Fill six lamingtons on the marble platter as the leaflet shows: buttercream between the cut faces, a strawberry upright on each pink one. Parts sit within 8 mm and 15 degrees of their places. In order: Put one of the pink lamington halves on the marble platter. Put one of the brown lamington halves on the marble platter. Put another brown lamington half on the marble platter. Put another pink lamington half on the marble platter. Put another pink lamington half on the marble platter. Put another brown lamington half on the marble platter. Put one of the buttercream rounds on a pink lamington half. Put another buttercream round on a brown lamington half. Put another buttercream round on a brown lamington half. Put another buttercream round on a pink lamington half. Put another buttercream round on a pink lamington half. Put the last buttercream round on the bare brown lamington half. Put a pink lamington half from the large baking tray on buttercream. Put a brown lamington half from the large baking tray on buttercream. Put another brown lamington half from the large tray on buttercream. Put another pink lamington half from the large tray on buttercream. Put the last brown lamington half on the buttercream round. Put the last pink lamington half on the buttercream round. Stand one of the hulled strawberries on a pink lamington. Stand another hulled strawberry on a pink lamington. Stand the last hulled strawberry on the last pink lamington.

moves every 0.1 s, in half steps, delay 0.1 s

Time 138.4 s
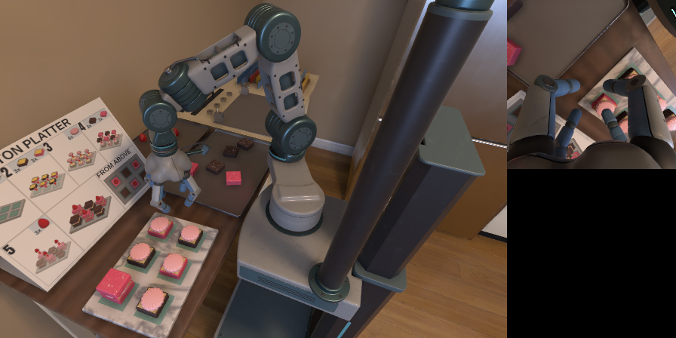C541 R450639379499600499466499406062t500460658i540500657m500541657r460500657e509539403

R539516602500504500500
R540516604
R540516604
R540518601502502499500
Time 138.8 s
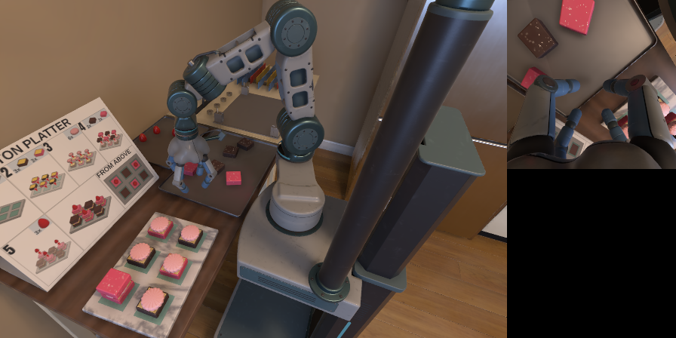C541 R458643401499600499463499407062t500460658i540500657m500541657r460500657e519538409

R540518601502504499500
R537516596
R533514584
R525512562
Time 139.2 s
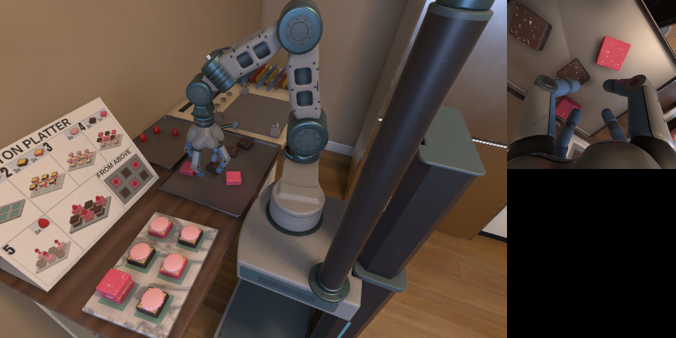C541 R467646422500600499462499408062t500460658i540500657m500541657r460500657e524538413

R514508538
R505502518
R501500506
hold
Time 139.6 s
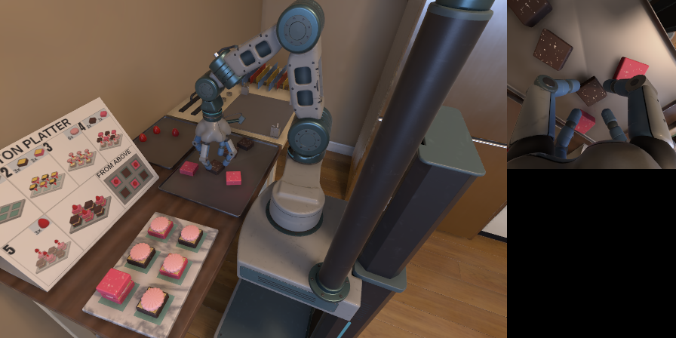C541 R470648431500600499462499408062t500460658i540500657m500541657r460500657e525538415

hold
R499512498
R497524499e485512506
R497532499502502499500e481512506
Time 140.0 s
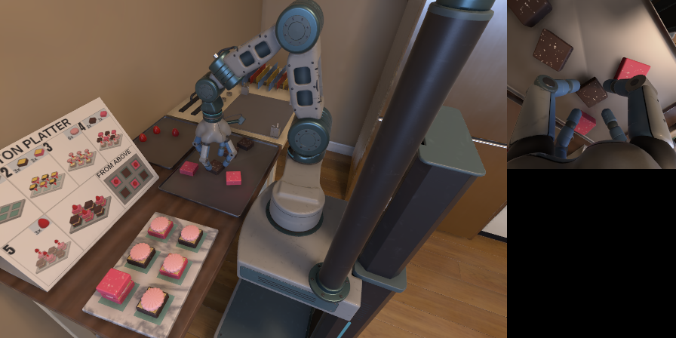C541 R470650431500600500462500408062t500460658i540500657m500541657r460500657e524539415

R500530500t500505500i496500500m500496500r505500500e482508505
R500520500e487504505
R500510500t500505499i496500500e495502503
Rt500505499i496500500m500496500r505500500e500500500
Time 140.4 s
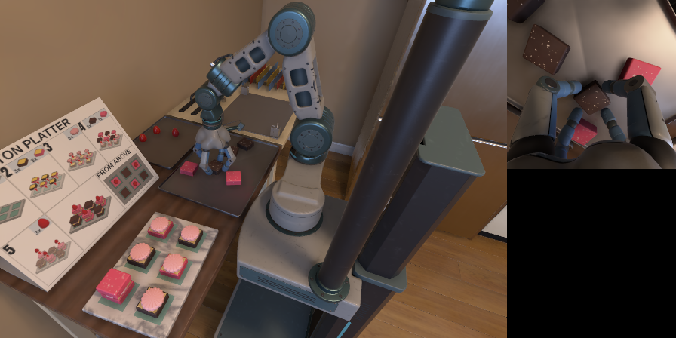C541 R470655432500600500461500408055t500464658i537500657m500537657r463500657e520540416

Rt500505500i496500500r504500500
Ri496500500m500496500r504500500
Rt500499500i501500500m500501500r505500500
Rt500502499i496500499m500497499r504500499
R500494500t500505498i491500497m500492497r508500497
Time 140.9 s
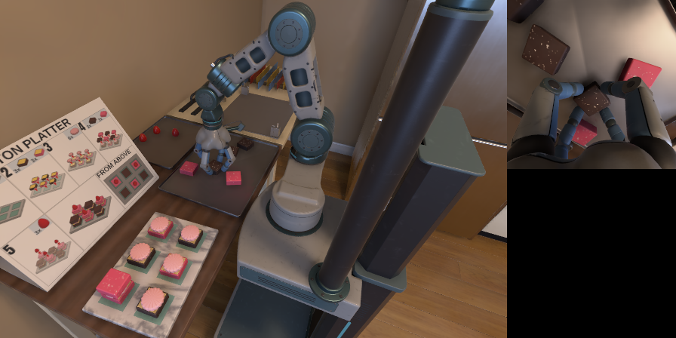C541 R470655431500600500461500408049t500468658i535500658m500535657r467500658e520540416

R500484500t500506498i490500497m500491497
R497472490m500492498r507500497
R493460472500498500500
R489458444
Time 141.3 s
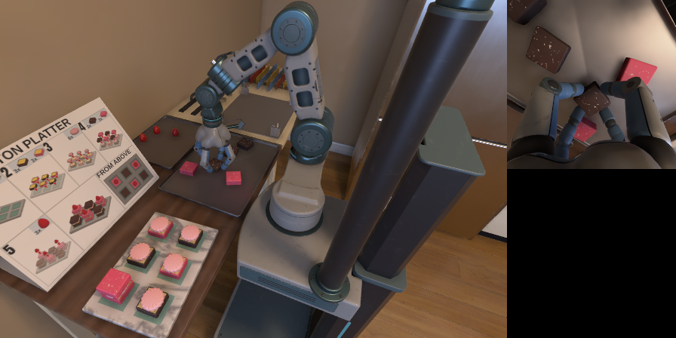C541 R470652431500600500461500408046t500469657i533500657m500534656r469500657e522540415

R485464419500496500500
R482474402
R481478396499496498500
R482480393497494499500
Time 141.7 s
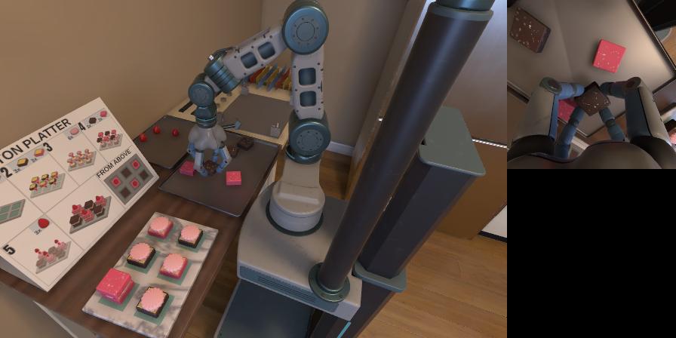C541 R467644416500600501463501407045t500469657i533500657m500533657r469500657e526537411

R482482393497494499500
R480486394498494501500e476504481
R480486394500494500500e469506478
R482486393499492498500e464506477
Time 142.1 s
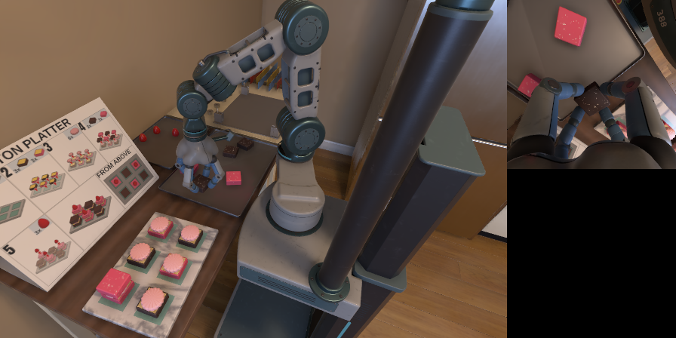C541 R463641393500600501467500406045t500469657i533500657m500533657r469500657e522537408

R479488393497492499500e459504475
R479490393498492501500
R482490393498494501500
R480492394498494501500
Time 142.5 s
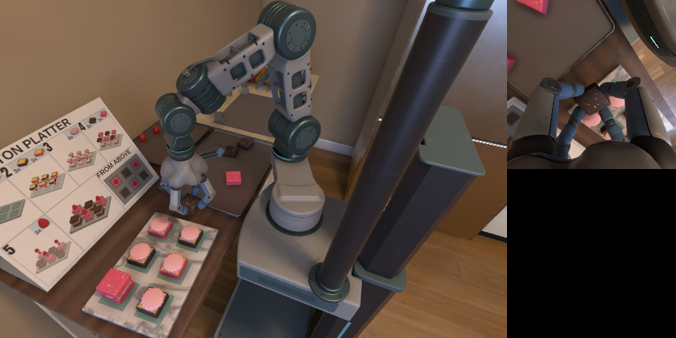C541 R459638371500600501472501404045t500469656i533500657m500533657r469500657e514538402

R480492394498492501500
R480494394498492501500
R482494393497494499500
R480496394499496498500
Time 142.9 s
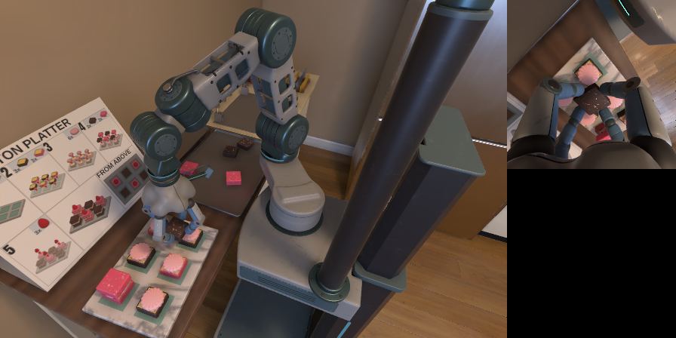C541 R455636348500600500476500403044t500470656i532500657m500533657r469500656e503541393

R479500393500496500500
R480502394498494501500
R483504400
R486504421498496501500
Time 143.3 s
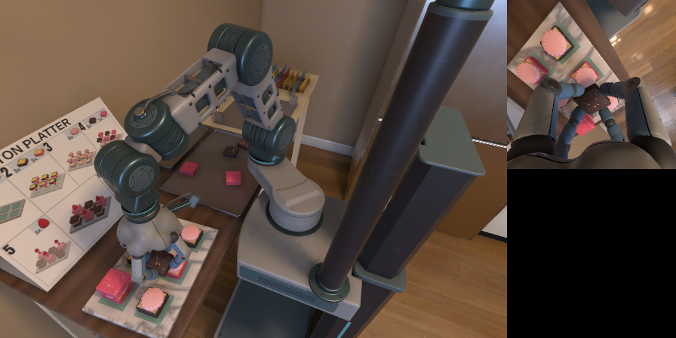C541 R451636325501600500480500402044t500470656i532500657m500532657r470500656e491545379

R491506448
R495504475
hold
R500500500
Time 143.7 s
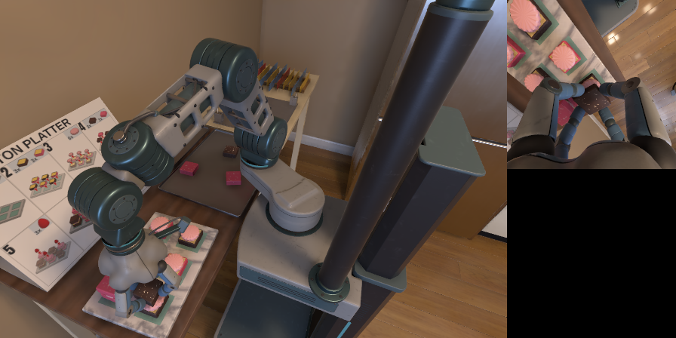C541 R449637313500600500481500402044t500470656i532500657m500532657r470500656e485548371

hold
hold
R498504501498496501500
R497510502501492502500
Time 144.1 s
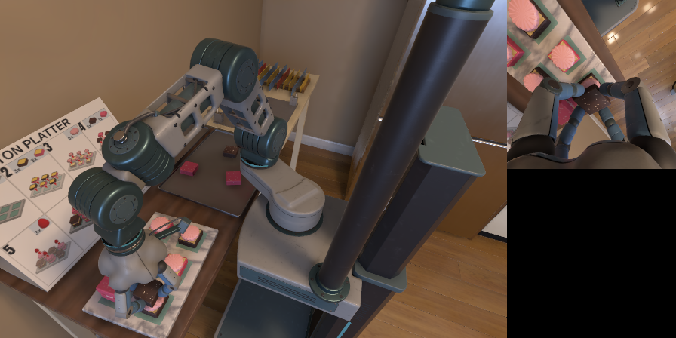C541 R449637313500600500482500402043t500470656i532500657m500532657r470500656e486548371

R497514502501492502500
R498520501i493499497m501495498r505499498
R500526500500498500500i493499497m501495498r505499498
R500530500t500502499i495499498m501496499r504499499
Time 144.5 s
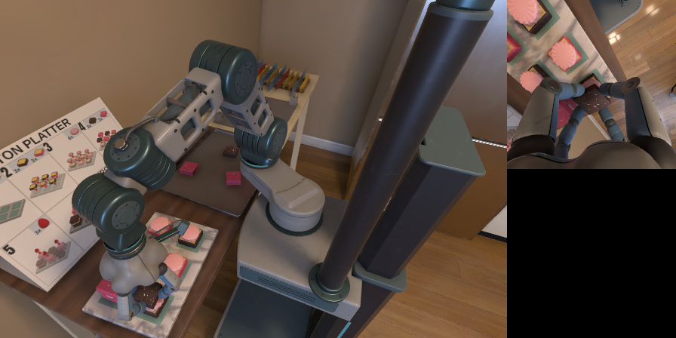C541 R448641313499600500486500401043t500470656i531500656m500532656r470500656e485549370

R500524500t500501500i498500500m500499500r501500500
Rt500499500i501500500m500501500r499500500
R500502500t500497500i504500500m500503500r497500500
R500500500t500495500i505500500m500505500r495500500
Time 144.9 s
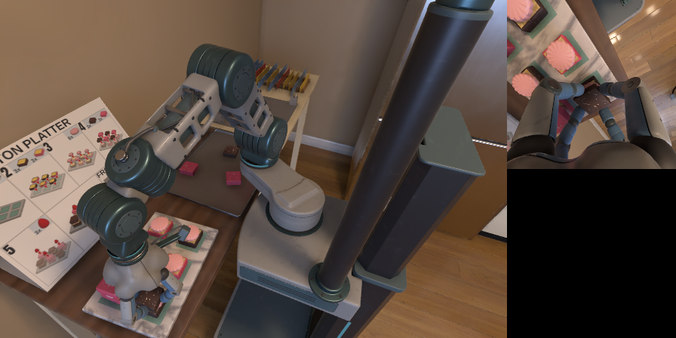C541 R448645313499600500486500401046t500469656i533500657m500534657r469500657e484550369

Rt500491500i508500500m500508500r492500500
Rt500493501i506500501m500505501r493500501
Rt500495501r495500501
R500494500r497500501
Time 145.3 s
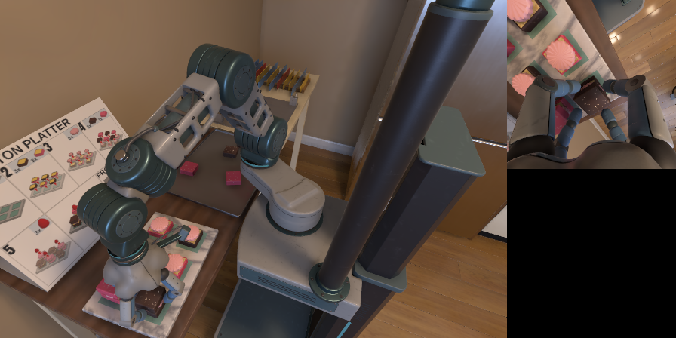C541 R448645313499600500486500401061t500461657i540500657m500540657r462500657e484550369

R500484500m500501500
R503470510500502500500
R507456528500504500500r499500500
R513456557500510500500
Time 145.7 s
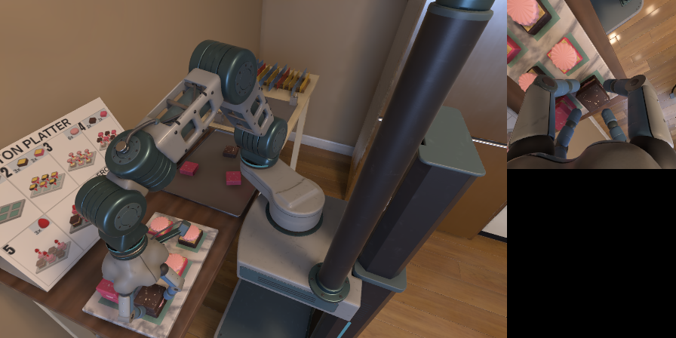C541 R449640315499600500485500401063t500459657i541500658m500541657r460500658e485549370

R523472586500516500500
R526488604500522500500t500501500i499500500m500499500r501500500
R527496611502528499500
R527500611501532497500
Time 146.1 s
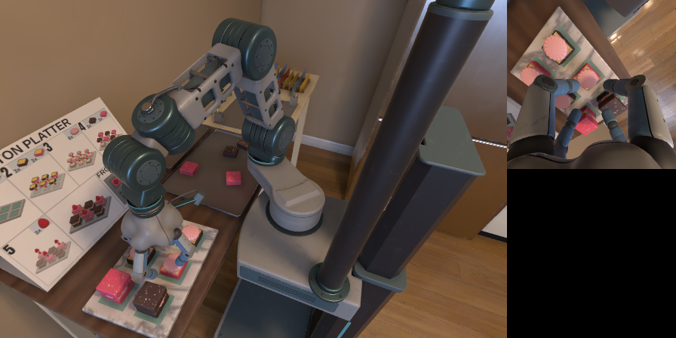C541 R453635333499600499473499404062t500460657i540500658m500541657r459500658e494543383

R527504611501532497500e562486562
R527506611502534499500e565490555
R527506611502536499500e562490550
R525508607502538499500e559488545
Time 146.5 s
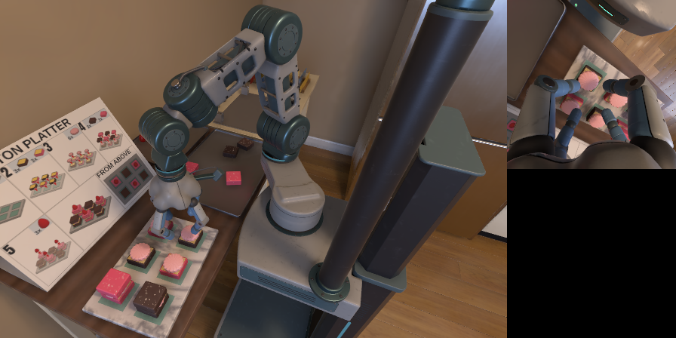C541 R459636356499600500450499413061t500460657i540500658m500540657r460500658e507539397

R526508609501538497500e557490537
R527510606502538499500
R524510605502540499500
R524512605502540499500
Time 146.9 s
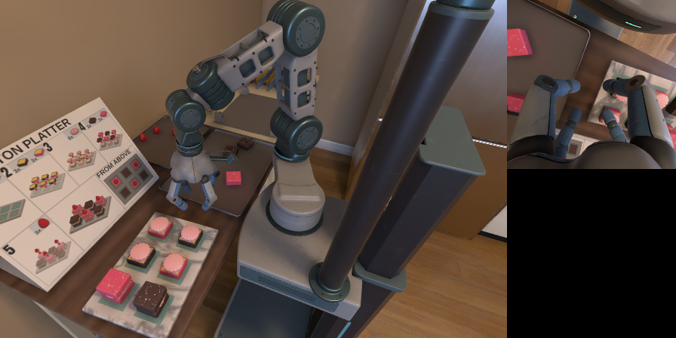C541 R464638379500600500428500430061t500460657i540500658m500540657r460500658e520537405

R524512605500538500500
R527512606500538500500
R527512606502538499500
R526512609502538499500
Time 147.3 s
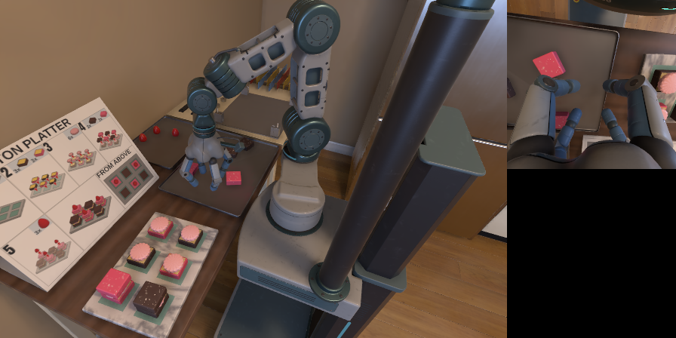C541 R470641402500600499411499454061t500460657i540500658m500540657r460500658e529536409

R526514609502538499500
R526514609502536499500
R526514609502534499500
R526514609500530500500
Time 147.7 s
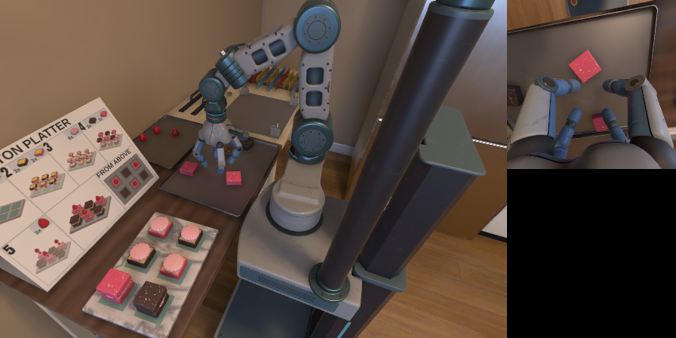C541 R475644425500600499402500479061t500460657i540500658m500540657r460500658e532537411

R526514609501528502500
R525514603503524501500
R521512591503520501500e491516530
R516510569502512499500e496516525
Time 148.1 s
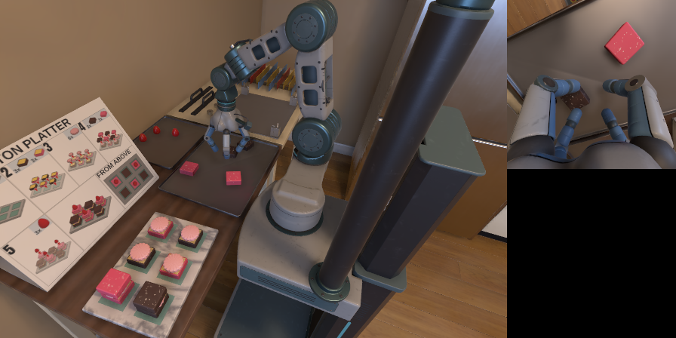C541 R480647447500600499400500498061t500460657i540500658m500540657r460500658e531538417

R511506540502506499500e497510515
R504502519
R498500505503502501500
hold
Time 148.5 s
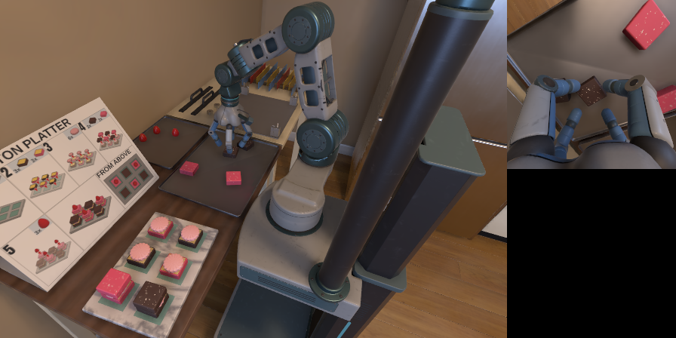C541 R482648455500600500400500502061t500460657i540500658m500540657r460500658e530540421

hold
R500500500
R500502500
R500514500
R500526500
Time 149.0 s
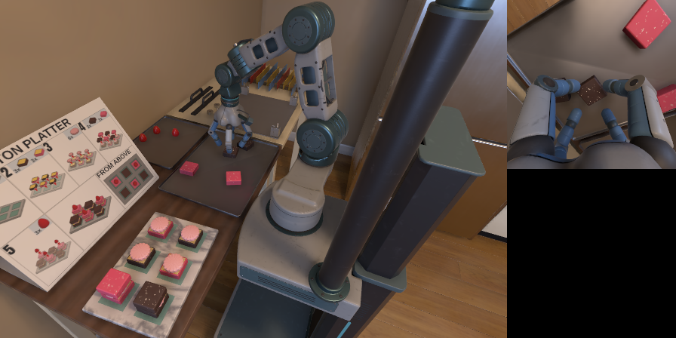C541 R482648455500600500400500503061t500460657i540500658m500540657r460500658e530540421

R500532500
R500532500t500505500i495500500m500495500r505500500
R500522500
R500510500t500505500i495500500m500495500r505500500
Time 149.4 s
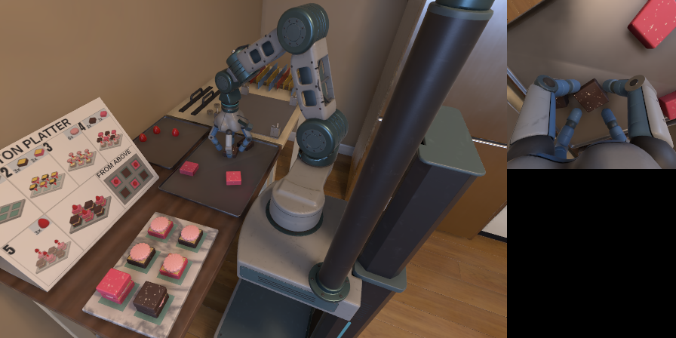C541 R482654455500600500400500503059t500461657i539500658m500540657r461500658e527542423

Rt500505500i495500500m500495500r505500500
Rt500505500i495500500m500495500r505500500
Rt500502500i495500500m500495500r505500500
Rt500502499i496500498m500496498r505500498
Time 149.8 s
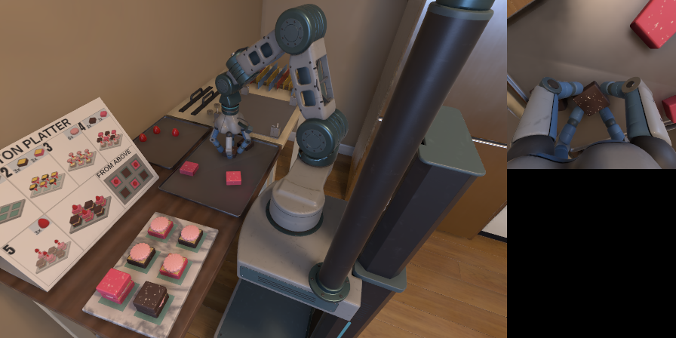C541 R482655455500600500400500503048t500467658i534500658m500534658r466500658e526542423

Rt500505497i491500496m500492496r509500496
R500496500t500506497i490500496m500491496r510500496
R500484500i491500497r509500497
R494470490r508500497
R487458473t500505499
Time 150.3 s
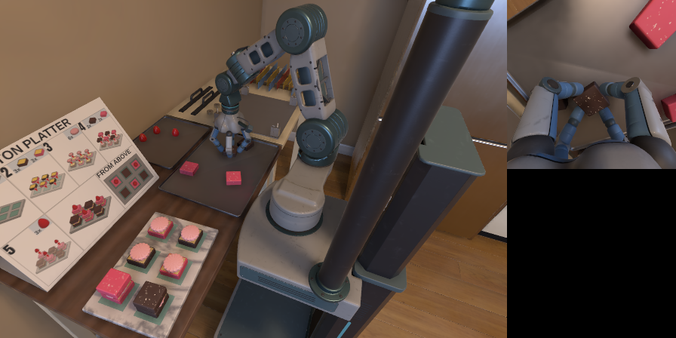C541 R482654455500600500400500503046t500468656i532500657m500533657r468500657e527542423

R477458446
R467466420497502499500
R458474404497504499500
R456478401
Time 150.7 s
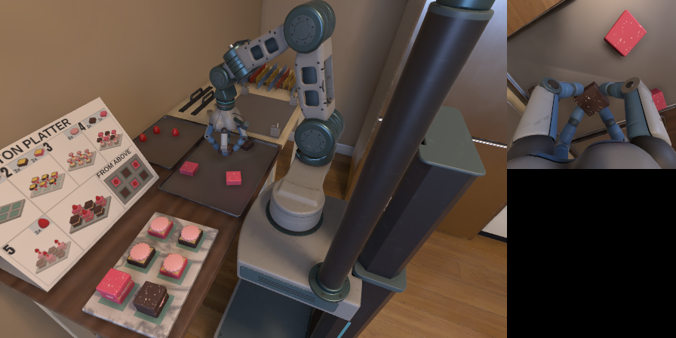C541 R478646444500600500400500503045t500468657i532500657m500533657r468500657e530539417

R457480398500504500500
R457482398500504500500
R455484399497504499500
R455486399497504499500
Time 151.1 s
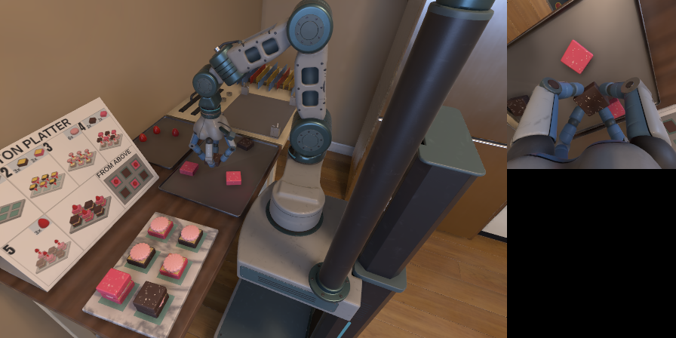C541 R469641423500600501400500507045t500468657i532500657m500533657r469500657e529537412

R455488399500506500500
R457488398500506500500
R457488398498504501500
R455490399498504501500e452510476
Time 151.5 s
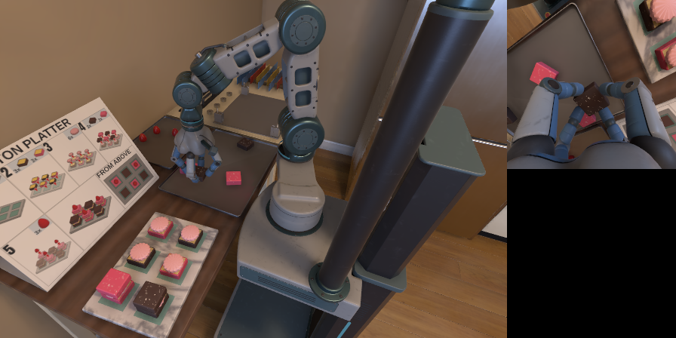C541 R460639402500600501401500511045t500469657i532500657m500533656r469500657e521537409

R457492398497504499500
R457492398497506499500
R455492399498504501500
R455494399498504501500
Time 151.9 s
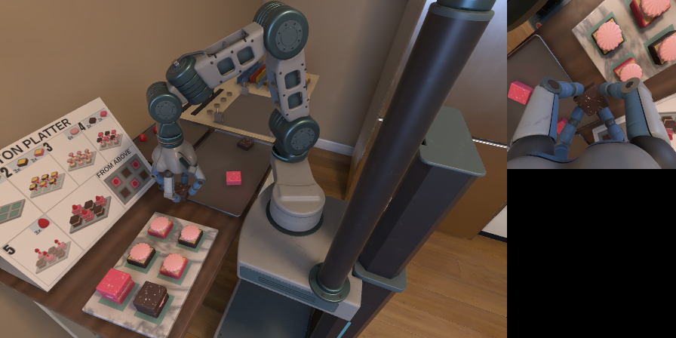C541 R451637380501600500401501514045t500469657i532500657m500533656r469500657e510539404

R457496398498504501500
R454500397500504500500
R456502401
R460504403499502503500
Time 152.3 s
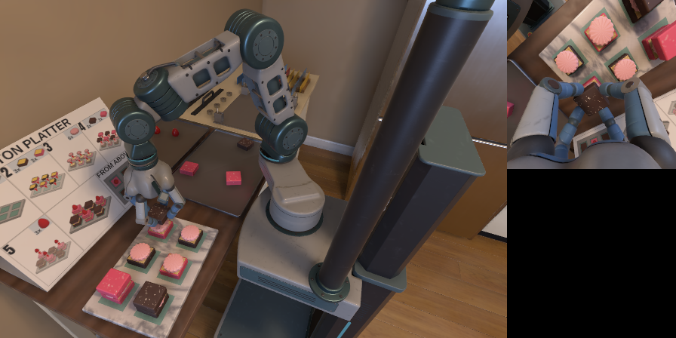C541 R441636358501600500402501517045t500469657i532500657m500533656r469500657e496542395

R469504423e459524454
R479504450498502501500
R489504476
hold
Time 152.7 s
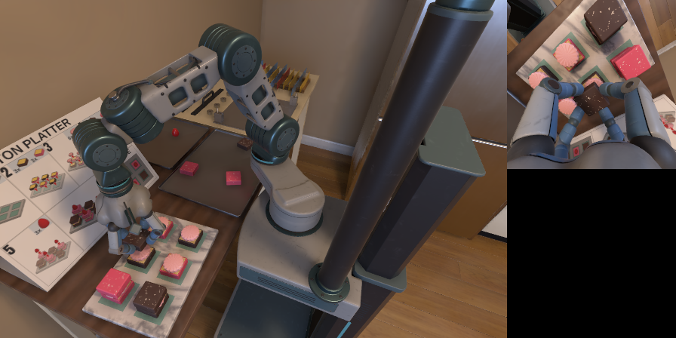C541 R434637342501600500402501519045t500469657i532500657m500533656r469500657e486546385

hold
hold
hold
R500504500500496500500
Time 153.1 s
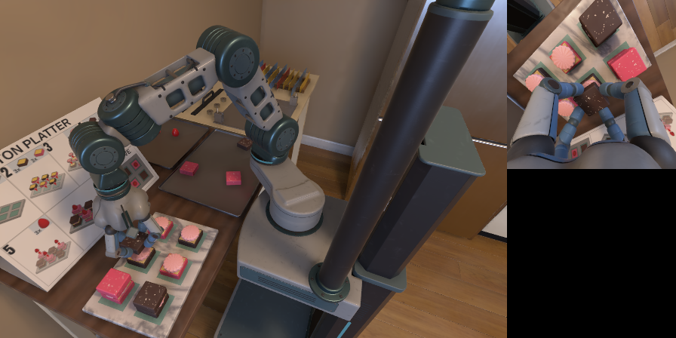C541 R434637341500600499402500519045t500469657i532500657m500533656r469500657e486547385

R501508502501492502500
R501514502501492502500
R500520500
R498528501500498500500
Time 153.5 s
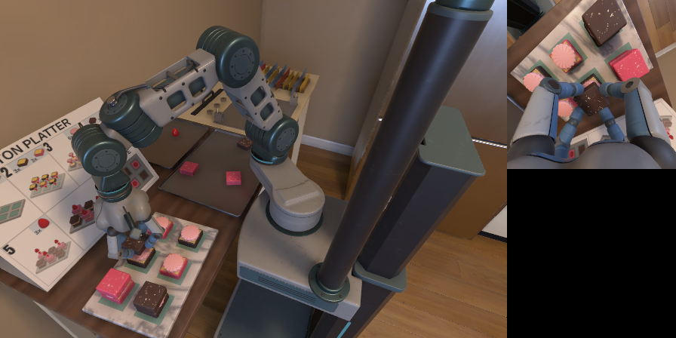C541 R434639341500600500401500515045t500469657i532500657m500533656r469500657e486547384

R498532501t500503499i494500498m500495499r505500499
R501524502t500501500i498500500m500498500r502500500
Rt500499500i501500500m500501500r499500500
R500502500t500497500i503500500m500503500r497500500
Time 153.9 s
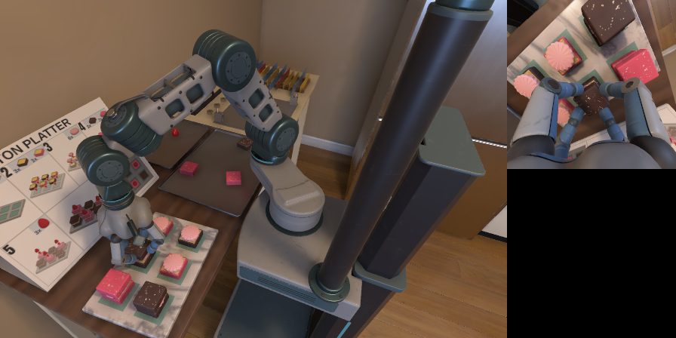C541 R434644341500600500401500514046t500468657i532500657m500533657r468500657e484548383

Rt500495500i505500500m500505500r495500500
Rt500491500i509500500m500509500r491500500
Rt500493500i507500500m500506500r493500500
hold
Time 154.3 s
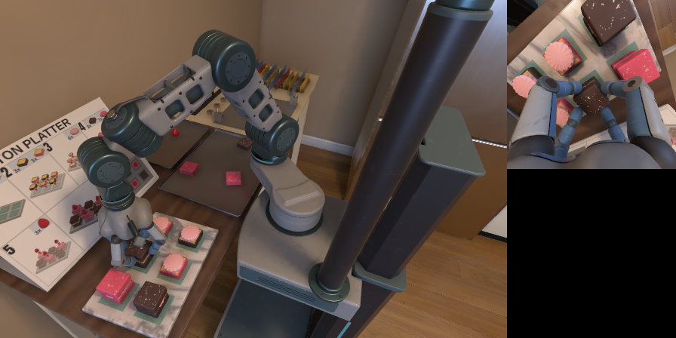C541 R434645341500600500401500514056t500463657i537500657m500538657r463500657e484548383

hold
R500490500
R502478503
R510460513
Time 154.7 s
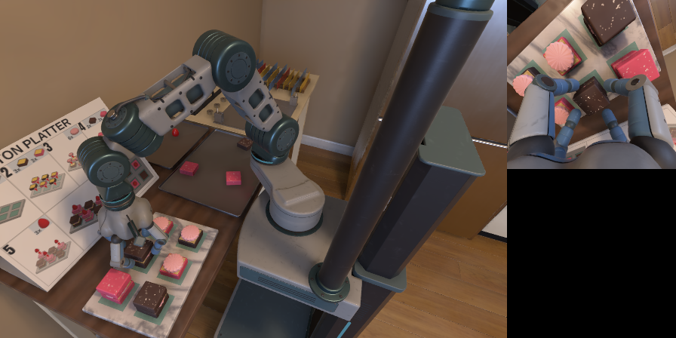C541 R434644341500600500401500514064t500458657i541500657m500541657r459500657e484548383

R520452528
R539462554502496499500
R553480576502494499500t500499500
R562496587500494500500t500503500i495500499m500496499r505500499
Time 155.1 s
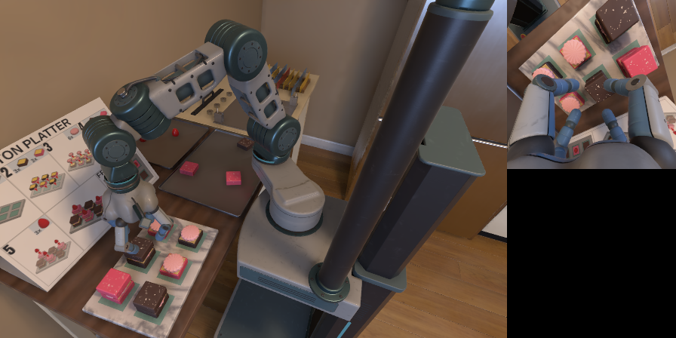C541 R438636347499600500401499513064t500458657i542500657m500542657r459500657e491544389

R564504590499494498500t500502500i498500500m500498500r502500500
R561510589501492497500i496500499m500496499r504500499
R560512588501492497500t500499501i501500501m500501501r499500501
R561514589502492499500t500503499i496500499m500497499r504500499
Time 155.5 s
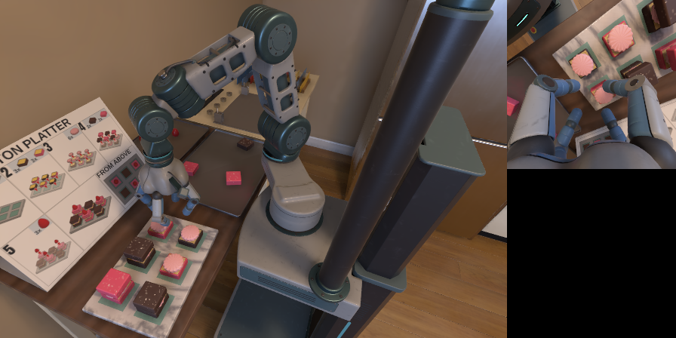C541 R451636366499600500400499508060t500460657i539500657m500539657r461500657e506539400

R563514589502492499500t500499500i501500501m500502501r499500501
R562516587502492499500t500501500m500500501
R560518588501492497500t500499501m500501501e569496517
R560520588501492497500i501500500r499500500
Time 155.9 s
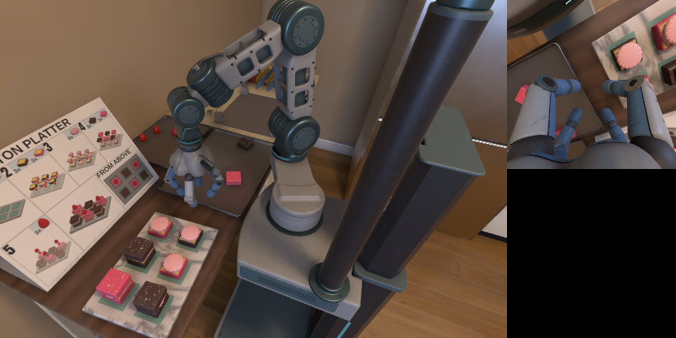C541 R464639385499600500400499502060t500460657i538500657m500539657r462500657e522537408

R562520587502492499500
R559520586502492499500
R559520586502494499500
R554518577500496500500e542502488
